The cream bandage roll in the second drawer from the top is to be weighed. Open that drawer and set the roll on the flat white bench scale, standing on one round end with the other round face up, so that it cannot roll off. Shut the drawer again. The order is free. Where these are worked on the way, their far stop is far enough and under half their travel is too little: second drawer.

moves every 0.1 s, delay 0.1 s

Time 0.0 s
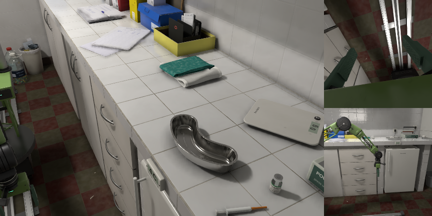C533 R364727422500600500411500454104e312583487

hold
R500498500
R500492500e500492500
R500484500e500484500
R500477500e500478500
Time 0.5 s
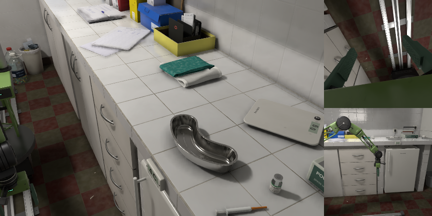C533 R364723422500600500411500454104e312579487

R500474500e499476501
R500475500e499477501
R500479500e500480500
R500481500e500480500
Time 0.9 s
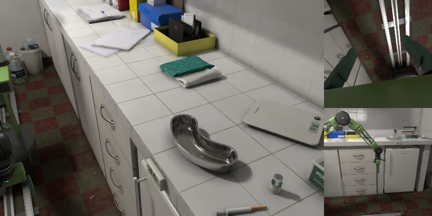C533 R364713422500600500411500454104e312570487

R500480500e500480499
R500479500e500479500
R500480500e500480500
R500481500e500481500
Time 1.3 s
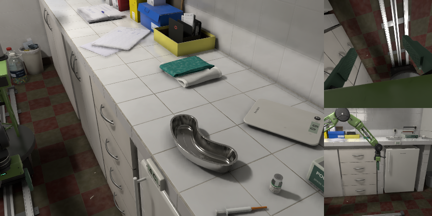C533 R364704422500600500411500454104e312561487

R500484500e501483499
R500490500e502487498
hold
hold
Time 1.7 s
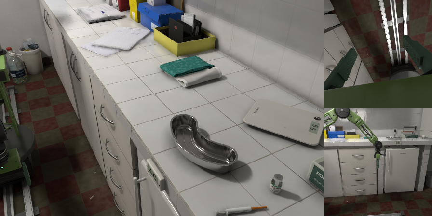C533 R364699422500600500411500454104e312555487

hold
hold
hold
B500500504
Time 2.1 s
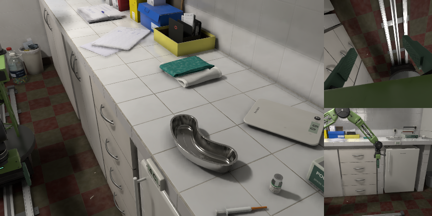C533 R364699422500600500411500454104e312556487

B500500516
B500500534
B500500550
B500500560
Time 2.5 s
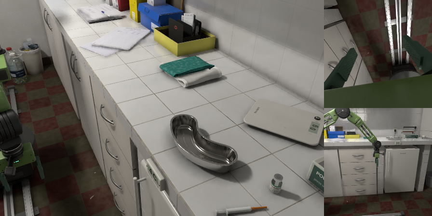C533 R381699436500600500416500446104e323556496

B500500560
B500500553
B500500540
B500500522
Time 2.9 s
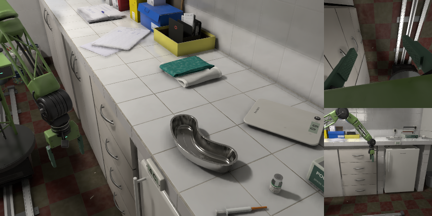C533 R407699465500600500425500434104e341556515

hold
hold
hold
hold
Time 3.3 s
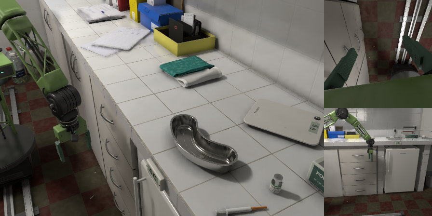C533 R409699467500600500426500433104e342555517

R501501500500500499460
R503503503502501497460
R506506506505502494460
R509510510508502490460
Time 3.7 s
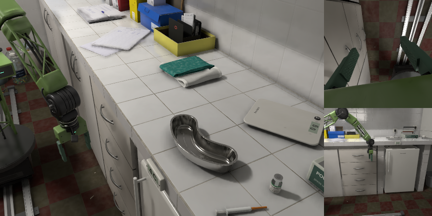C533 R410700468504600503425505434081e341556516

R511513513509503487460
R512514516510504485467
R512515517510504485500
R509516518509503486500
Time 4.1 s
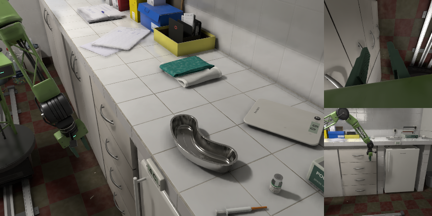C533 R415706475524596516425529440034e340558512

R507515519509503486500
R505515520509503486500
R503516521509503487500
R501516524509503487500
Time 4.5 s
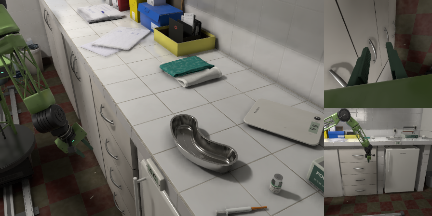C533 R417713483543586527430550449034e340562508

R499518527509503487500
R497520530509503487500
R494522535509503486500
R489523539510504486500
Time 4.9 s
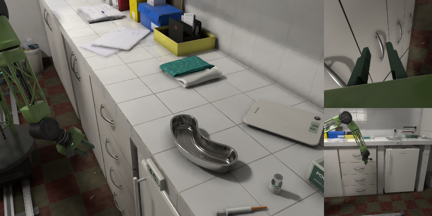C533 R415721496560572535440569460034e342570504

R488526540510504486500
R488526541509503486500
R494528539508503488500
R500529536507502490500
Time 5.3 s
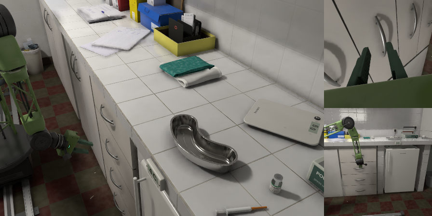C533 R411732513574554540453584473034e348584502

R507528529505501493500
R512524521503501496500
R513517513
R510512507
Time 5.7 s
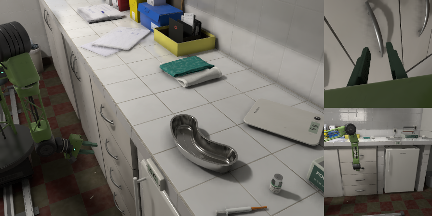C533 R415743523578547541458588478034e355598505

R505506503
R502503501
hold
hold
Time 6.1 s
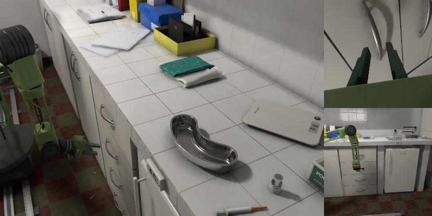C533 R416744524578547541458588478034e356600506

R508504504
R516509509
R521513512
R521511511
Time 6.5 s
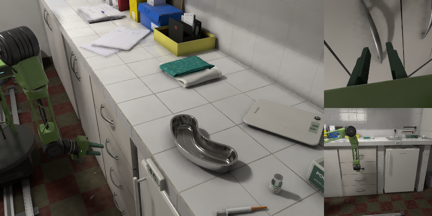C533 R422748527578547541458588478034e360603509

R518510509
R513508508
R510506506
R508504504500500499466
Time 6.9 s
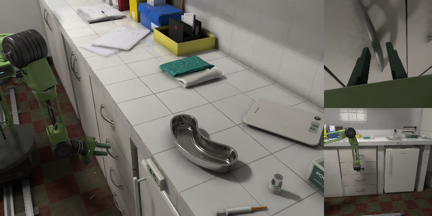C533 R428751531578547541458588478034e364607514

R505503502
R502502501500500500500
hold
hold
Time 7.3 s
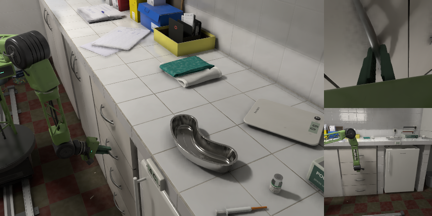C533 R429752531578547541459588478011e365608514

hold
hold
R496500498
R491500496
R484500492
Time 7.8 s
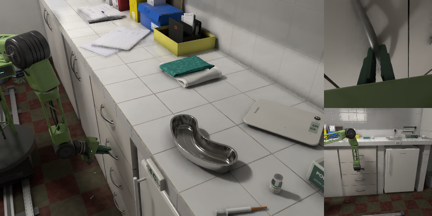C533 R429752531578547541459588478011e365608514

R477500489
R470500486
R468500485
R468500484
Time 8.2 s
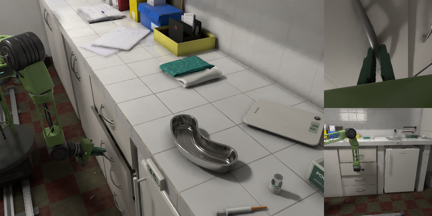C533 R420752526578546541459589478011e359608506

R467500483
R464500481
R463500481
R461500480
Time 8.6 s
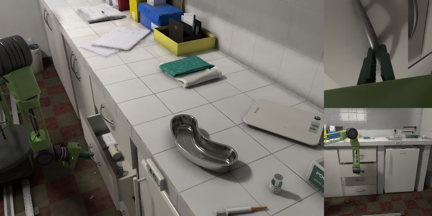C533 R406752519578547542459589478011e350607495

R461500480
R461500480
R462500481
R464500481
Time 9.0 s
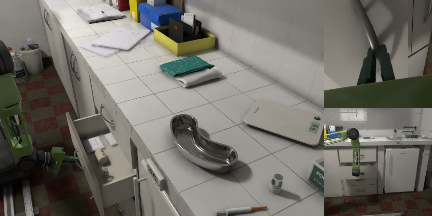C533 R389752510578547542459588478011e338607482

R466500482
R469500484
R471500485
R475500487
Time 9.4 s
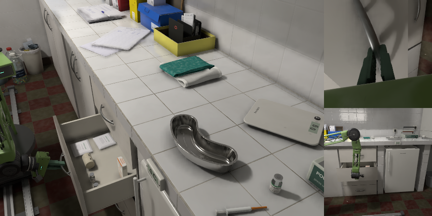C533 R376752503578547542459588478011e327607473

R479500489
R485500492
R489500494500500500523
R494500497
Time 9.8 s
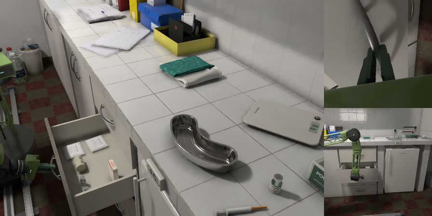C533 R368752499578547542459588478011e321607468

hold
hold
hold
hold
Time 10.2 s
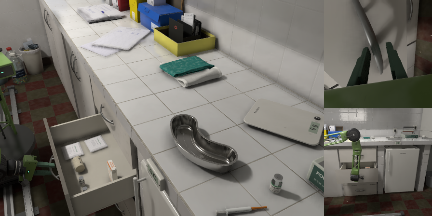C533 R366752498578547542459588478034e320607467

hold
hold
hold
hold
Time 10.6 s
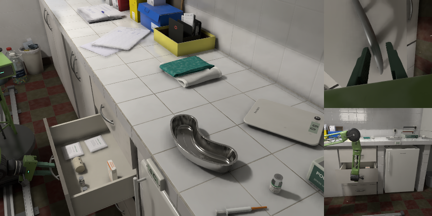C533 R367752498578547542459588478034e320607467

R490494495
R481487490500500501500
R482477489500499507500
R490470494500496513500
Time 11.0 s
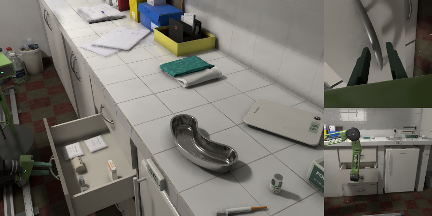C533 R361749495577548542457588478034e314600465

R497466498500495517500
R502468500500495518500
R505468502500494519500
R505467503501494519500
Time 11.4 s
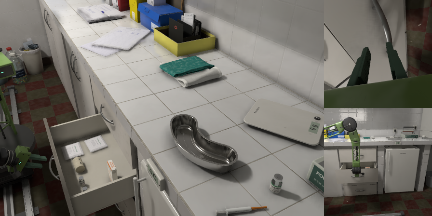C533 R361735494560565546439575474034e316576476

R506469503501494519500
R508472503500494519538
R511477504500495519500
R514481506500495519500
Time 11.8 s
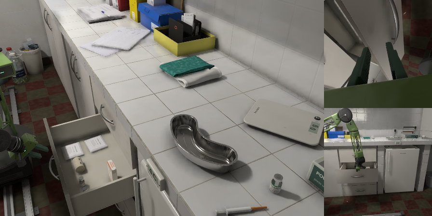C533 R363722496536578551423556469040e321560490

R518487507501495519500
R521491509501495519500
R524497510501494519500
R528501512500494519500
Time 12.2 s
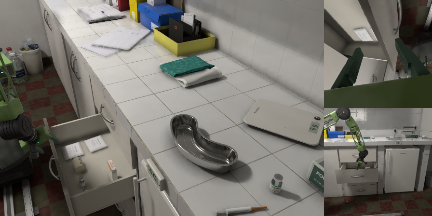C533 R371716499509584553413533463072e332559501

R529503512500495518500
R528503512500496517500
R523503510501496515500
R520503508501497512500
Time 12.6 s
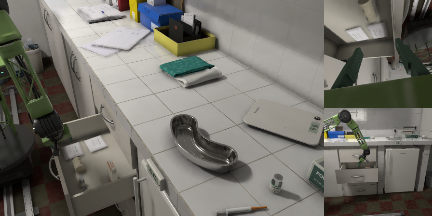C533 R383717504483584552411510456072e346569510

R513502505500498508500
R509501504500498505500
R504500502
hold
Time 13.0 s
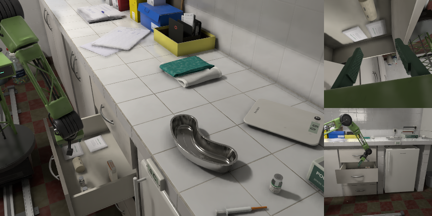C533 R389718506472581552412500453072e351574513

hold
hold
R501510502500500500497
R501520503
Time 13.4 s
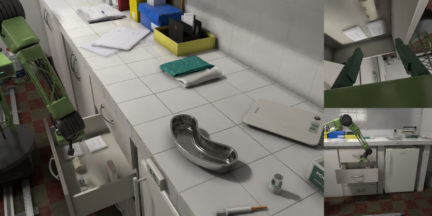C533 R389718506472581552412500453072e351575513

R502531505
R502536506
R502539507
R502535505500499500500
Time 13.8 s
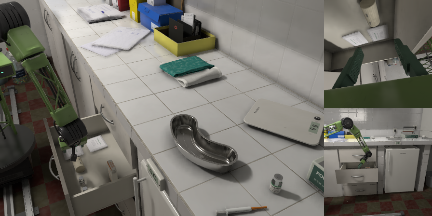C533 R390732509472581552412500453069e356586512

R502529504
R502524504
R501517503
R500511502
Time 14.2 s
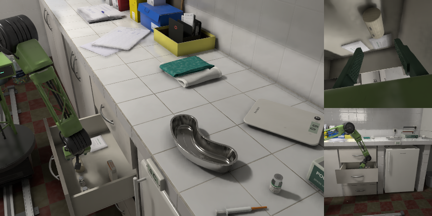C533 R390744510471581552412500452069e359594512

R500506501
hold
hold
hold
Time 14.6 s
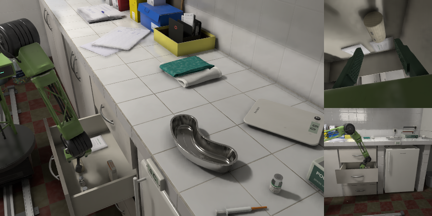C533 R390746511472581552412500452069e359596512

R499508502
R497517505
R496524507
R496525507500501500500
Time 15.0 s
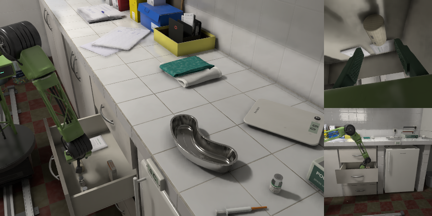C533 R389752513472581552412500452069e361600511

R497525507
R497522507
R498518505
R498514503
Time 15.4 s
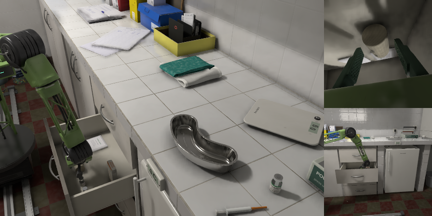C533 R388762515472581552412500453069e363607511

R499510501
R499508501500500500470
R500505501
hold
